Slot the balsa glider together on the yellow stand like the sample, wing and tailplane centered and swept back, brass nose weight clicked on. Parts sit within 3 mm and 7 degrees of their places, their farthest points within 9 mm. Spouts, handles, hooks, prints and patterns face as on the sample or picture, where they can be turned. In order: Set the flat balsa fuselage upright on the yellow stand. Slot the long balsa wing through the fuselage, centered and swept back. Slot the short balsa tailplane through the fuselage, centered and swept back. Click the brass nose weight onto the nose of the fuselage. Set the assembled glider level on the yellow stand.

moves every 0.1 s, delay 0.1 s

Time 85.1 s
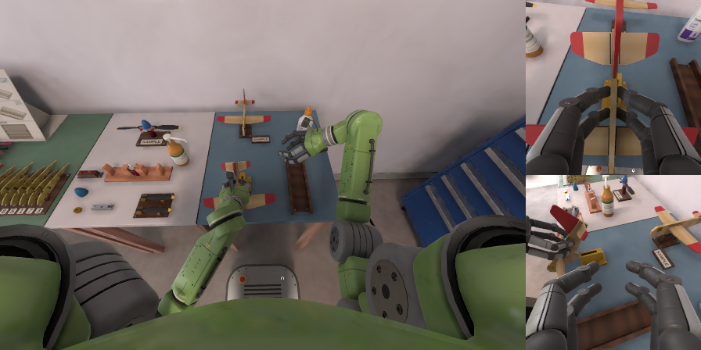C558 R520626356426564520526500597036t518473647i518526647m482526646r482474647e553611273 L476648331498567574600496506002t518509646i518491646m482490646r482509646e437637227

L500490499
L500486501498501500500
L499484504495501499500
L499485509490501497500
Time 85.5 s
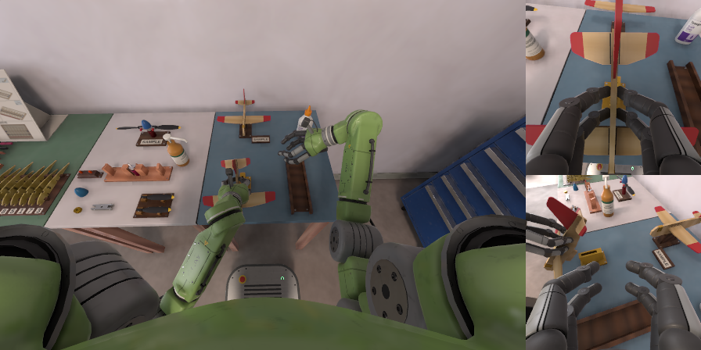C558 R521626357426564520526500597036t518473647i518526647m482526646r482474647e553611273 L477644332499568573600496506002t518509646i518491646m482491646r482509646e438637229

L499487514487502496500
L499490520484503495500
L499495524483503495500
L498499525483504495500
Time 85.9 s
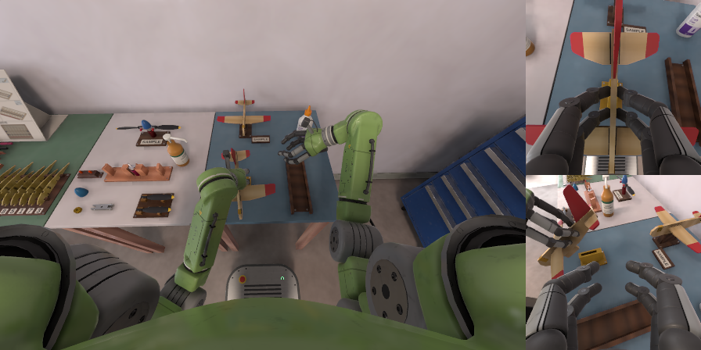C558 R520626357426564520526500597036t518473647i518526647m482526646r482474647e553611273 L476640339505581558599490504002t518509646i518491646m482491646r482509646e448635242

L498502524483504495500
R500499498 L498504523482503494500
L498506523482503494500
L498509522483503494500
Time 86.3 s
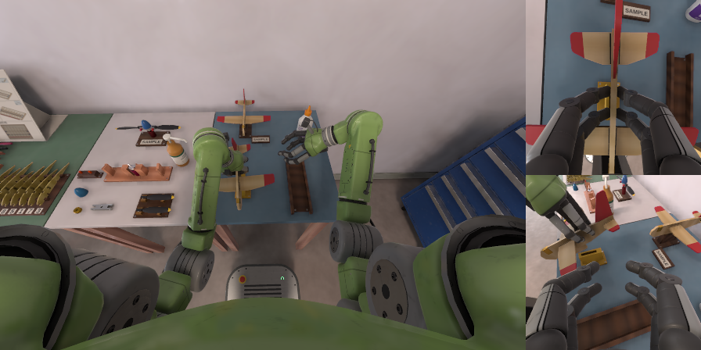C558 R521626356426564520526500597036t518473647i518526647m482526646r482474647e553611272 L476642348514593535599484503002t518509646i518491646m482491646r482509646e453628262

L499512520484503495500
L499513515485503495500
L499512511487503496500
L499508505492502497500
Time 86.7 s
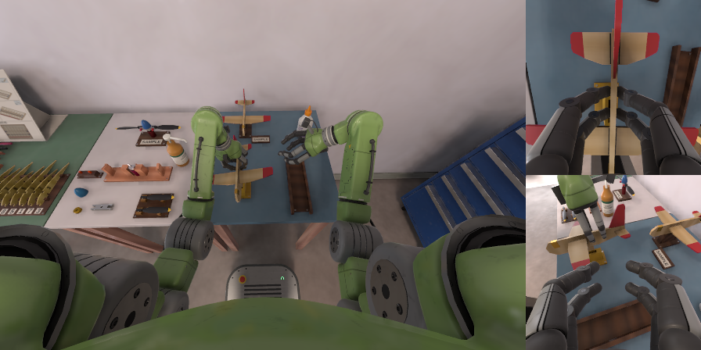C558 R521626356426564520526500597036t518473647i518526647m482526646r482474647e553611272 L476647356522597511597477502002t518509646i518491646m482491646r482509646e454618277

L499504501496501499500
L499502499499500500500
hold
hold
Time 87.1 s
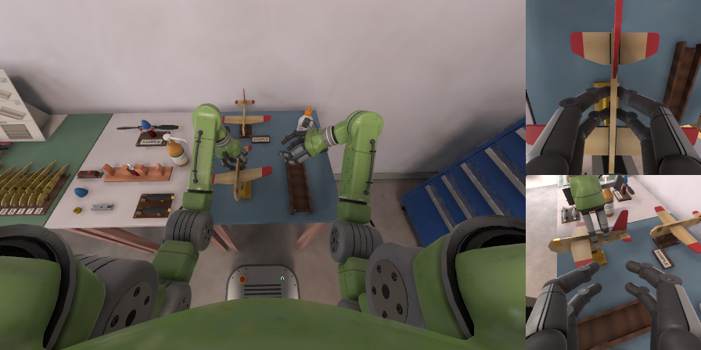C558 R521626356426564520526500597036t518473647i518526647m482526646r482474647e553611272 L475649357524597506597476503002t518509646i518491646m482491646r482509646e453616282

hold
hold
L500499499
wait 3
L500500499
L500501499500500499500
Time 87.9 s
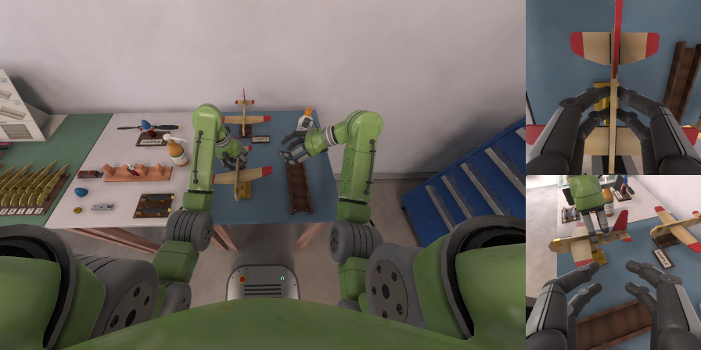C558 R521626356426564520526500597036t518473647i518526647m482526646r482474647e553611272 L475649357524597506597476503002t518509646i518491646m482491646r482509646e453616282

L500503499501500499500e499501498
L499504498501500499500e499501497
Re500500501 L499504498501500499500e499499496
L500502499501500499500e499500498
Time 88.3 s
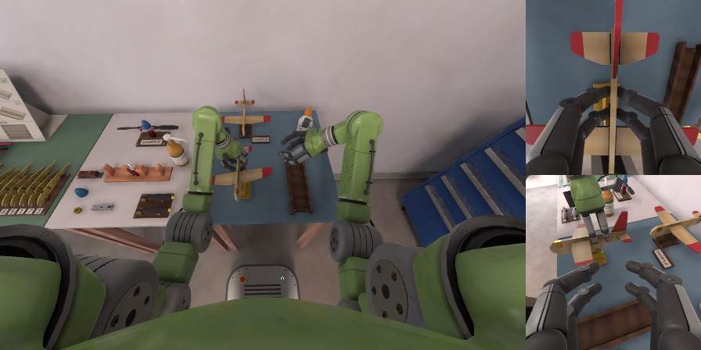C558 R521626356426564520526500597036t518473647i518526647m482526646r482474647e553612272 L475650357525597506597475502002t518509646i518491646m482491646r482509646e453617281

Re500502501 L500501499502500499500e499499497
L499500499503500499500e499501496
Re500502502 L499499498503499500500e499500494
L499499497503499501500e500501495
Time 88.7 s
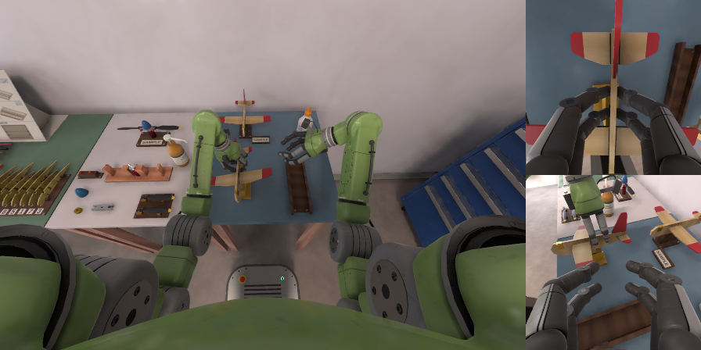C558 R521627356426564520526500597036t518473647i518526647m482526646r482474647e553613272 L475652357526596509596473502002t518509646i518491646m482491646r482509646e453617279

Re500502501 L499499498502499502500e501498496
L500500499501500504500
L502500499500500508500
L505500499500500511500
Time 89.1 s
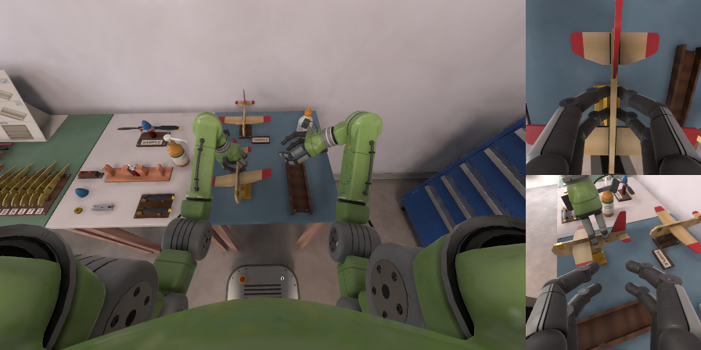C558 R521627356426564520526500597036t518473647i518526647m482526646r482474647e553613273 L475652357523596512597476502002t518509646i518491646m482491646r482509646e453617277

L506499499500500512500
L506500499500500511500
L504502499500500508500
L503505499500500505500
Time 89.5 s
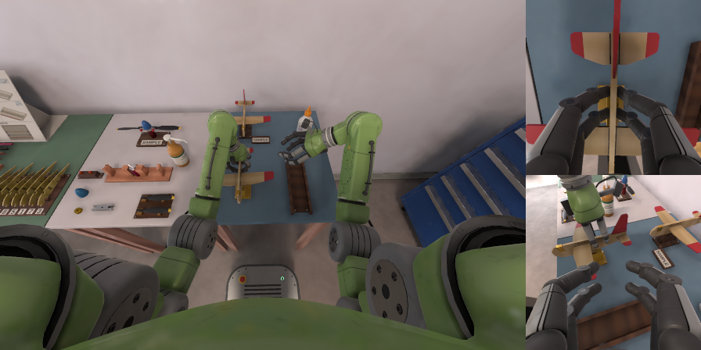C558 R521627356426564520526500597036t518473647i518526647m482526646r482474647e553613272 L477652357508599512600492502002t518509646i518491646m482491646r482509646e457616278

L502506499500500503500
L501506499500500502500
L501504499
L501502499500500501500
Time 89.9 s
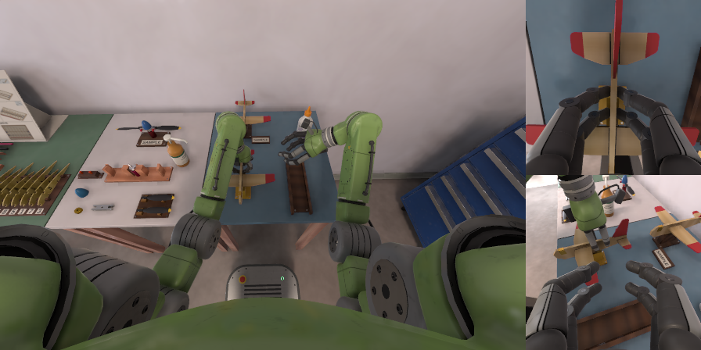C558 R521627356426564520526500597036t518473647i518526647m482526646r482474647e553613273 L478655357502599511600498502002t518509646i518491646m482491646r482509646e458616278

hold
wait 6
Lt500493497i500511496m500511496r500490496
Lt500501500i500501500m500501500r500499500
Li500499500m500499500r500501500
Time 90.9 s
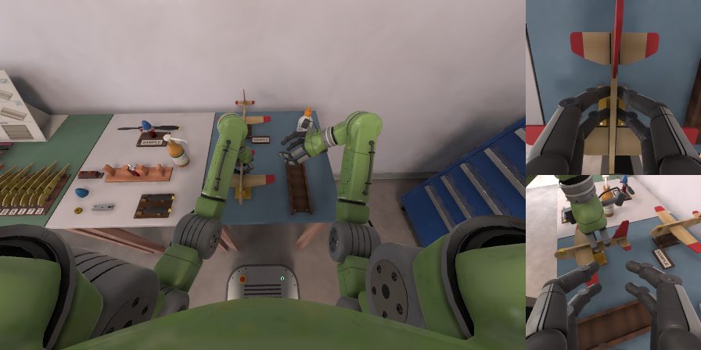C558 R521627356426564520526500597036t518473647i518526647m482526646r482474647e553613273 L478655357501599511600499502003t518509646i518490646m482490646r482509646e459617278

Lt500501500i500498500m500499500r500501500
Lt500501499i500498499m500498499r500502499
Lt500502500i500498500m500498500r500503500
Lt500508500i500493500m500492500r500508500
Lm500493500
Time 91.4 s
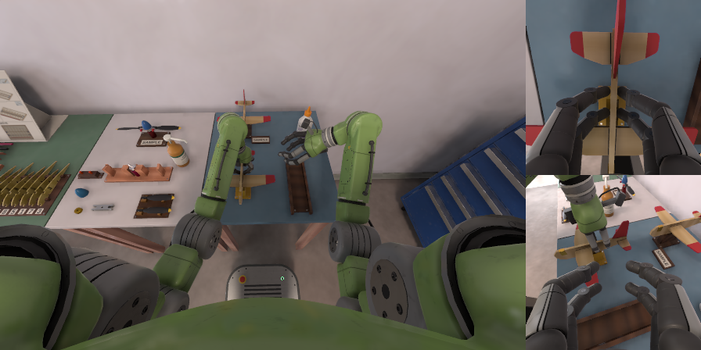C558 R521627356426564520526500597036t518473647i518526647m482526646r482474647e553613273 L478655357501599511600499502009t518512646i518488646m482487646r482512646e458617278

Lm500495500
hold
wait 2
L499498499t500506500i500494500m500494500r500506500
L499495498t500511500i500488500m500488500r500512500
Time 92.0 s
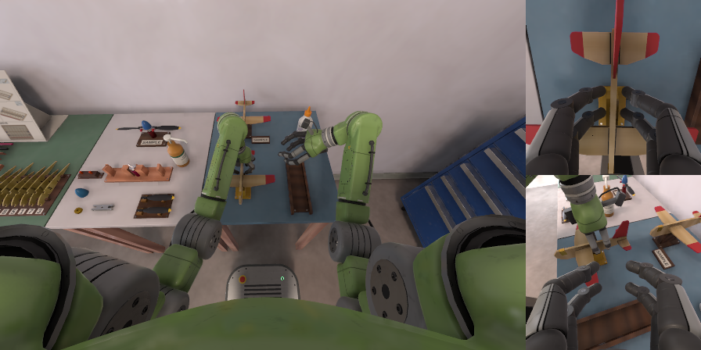C558 R521627356426564520526500597036t518473647i518526647m482526646r482474647e553613273 L478655357501599511600499502022t518519646i518481647m482481646r482519646e458617278

L500489497
L500482497t500506500
L499476496501500500500
L497472495503500500500
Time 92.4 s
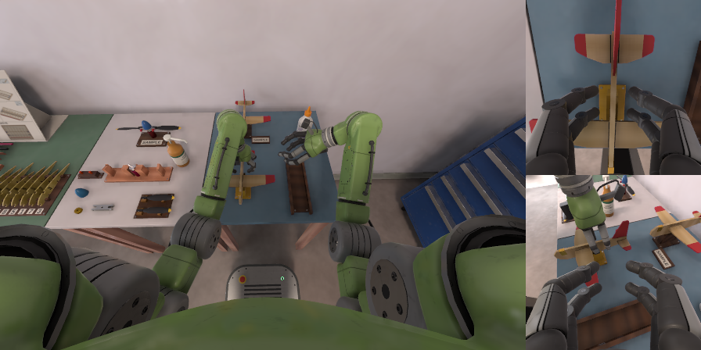C558 R521627356426564520526500597036t518473647i518526647m482526646r482474647e553613272 L478651356501599512600499502043t518530646i518471647m482471646r482530646e459615278

L493468492507500500500
L488465488510500500500
L481466483513500500500
Re500501501 L476468480514500501500e488499465
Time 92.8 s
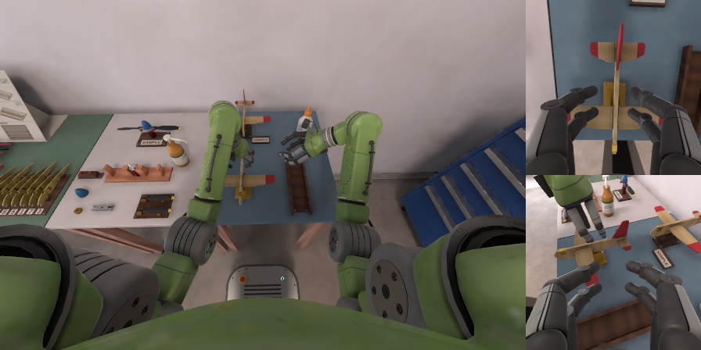C558 R521627356426564519526500597036t518473647i518526647m482526646r482474647e553613272 L474636353501597523600498502045t518530646i518470647m482470646r482531646e456612270

L472472478515500501500e488504462
Re500499501 L471475477514500501500
L473480477513500501500
L476482481511500501500
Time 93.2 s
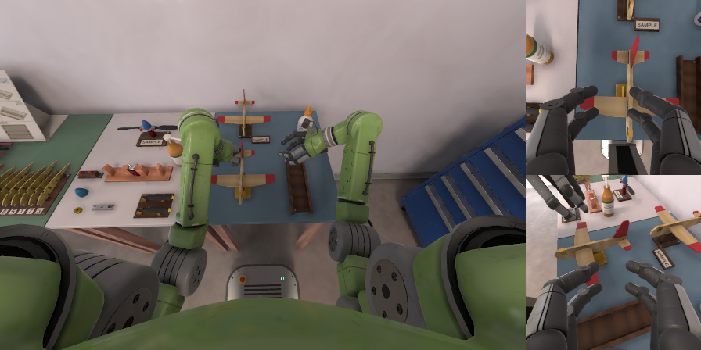C558 R521626356426564519526501597036t518473647i518526647m482526646r482474647e553613273 L465625346501591541600498501045t518530646i518470647m482470646r482531646e452613258

L483490486507500500500
L491495493504500500500
L497499497
hold
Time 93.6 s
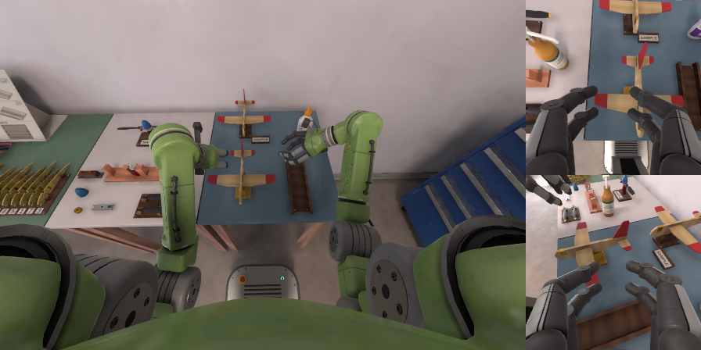C558 R521626356426564520526500597036t518473647i518526647m482526646r482474647e554613273 L457620340501585552600498501045t518530646i518470647m482470646r482531646e450617250

hold
hold
hold
hold
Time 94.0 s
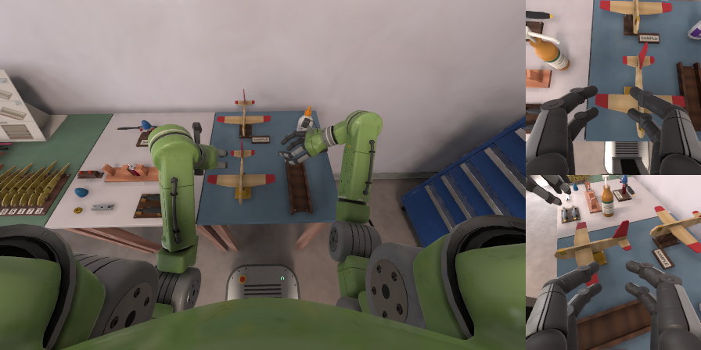C558 R521626356426564520526500597036t518473647i518526647m482526646r482474647e553613273 L457620340501585552600499501045t518530646i518470647m482470646r482531646e450617249

hold
hold
hold
hold
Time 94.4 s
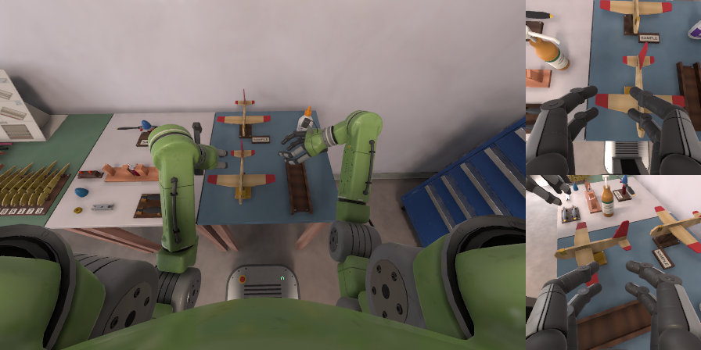C558 R521626356426564520526500597036t518473647i518526647m482526646r482474647e553613273 L457620340501585552600499501045t518530646i518470647m482470646r482531646e450617249

hold
hold
hold
hold
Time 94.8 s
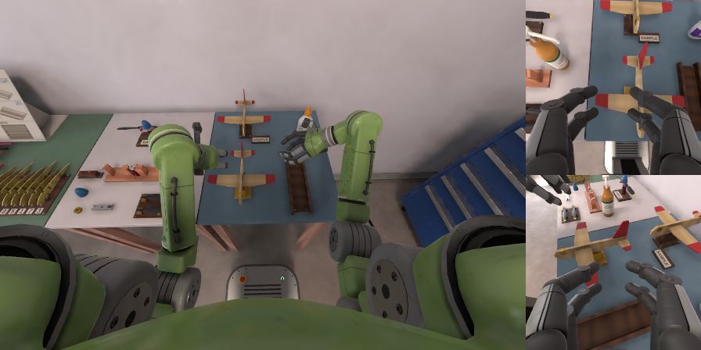C558 R521626356426564520526500597036t518473647i518526647m482526646r482474647e553613273 L457620340501585552600499501045t518530646i518470647m482470646r482531646e450617249

done
